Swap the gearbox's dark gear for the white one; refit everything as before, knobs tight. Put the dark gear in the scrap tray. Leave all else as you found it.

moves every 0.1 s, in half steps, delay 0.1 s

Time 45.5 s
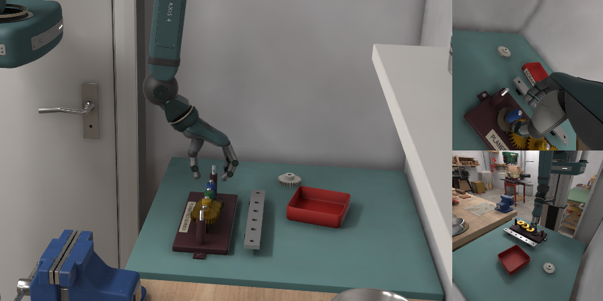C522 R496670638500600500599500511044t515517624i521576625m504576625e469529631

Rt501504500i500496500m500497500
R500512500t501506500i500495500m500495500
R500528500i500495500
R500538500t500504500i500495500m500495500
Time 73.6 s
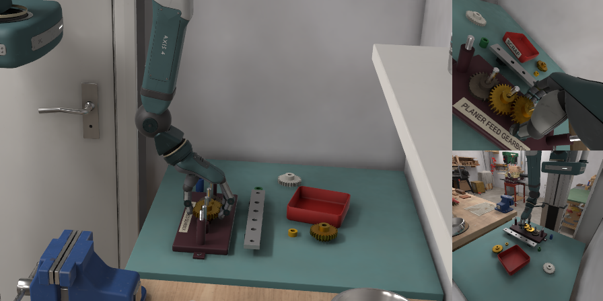C522 R494682617500600500600500491052t515512625i521579626m504579626e471541615

Rt500504500i500498500
Rt500505500i500497500m500497499
Rt500510499i500493499m500494499
Rt501515498i499489498m500492498
hold
Rt501516497i499489498m500492498
hold
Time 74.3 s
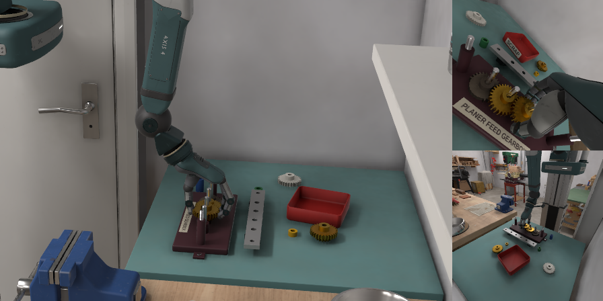C522 R494682617500600500600500491047t516515625i521577625m504577625e472541615

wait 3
R499496498
R499480498
R498462501
R498450501
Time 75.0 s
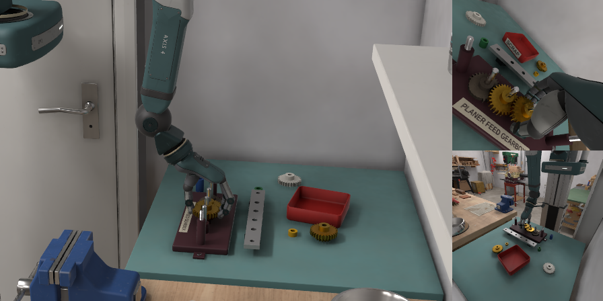C522 R495681616500600500600500491047t516515624i521577625m504577625e471540615

R497446499t499516498
R499442498
R502440499
R511428496
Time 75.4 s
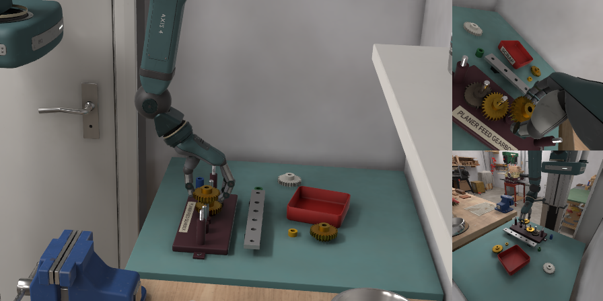C522 R495670617500600500600500491047t516515624i521577625m504577625e469529615

R528418489500502500500
R556428477500504500500
R581446467500506500500
R598468462500506500500
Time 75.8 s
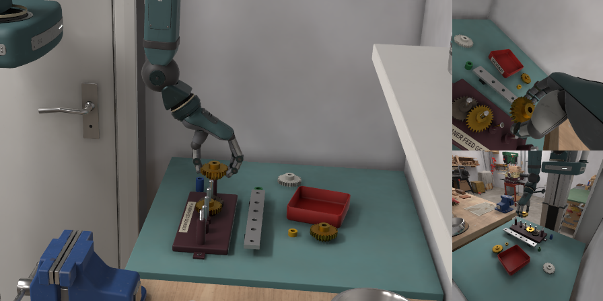C522 R500655614500600500599500489047t515514624i521576625m504577625e463515614

R605484458500506500500
R605502458500506500500
R602514457500506500500
R591538462
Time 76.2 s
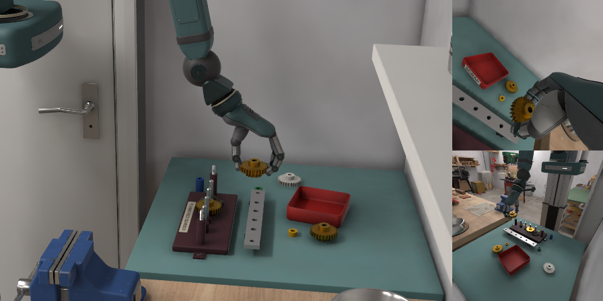C522 R522651606500600500599500485047t515514624i521576625m504577625e463516611

R578560467499502498500
R556584477499502498500
R533600486
R514608492
